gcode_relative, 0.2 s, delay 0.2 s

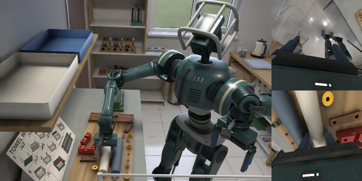R 492 -129 37, -1 0 -100, 84 -54 0, 49. L 298 388 370, 0 0 -100, 0 -100 0, 110. Base. Camera 864 690 887, -48 -74 -47, -85 53 4

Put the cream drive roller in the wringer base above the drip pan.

T1 G91 G1 X0.2 Y0.1 Z-0.5 A0.0 B0.1 C-0.5 S9.2
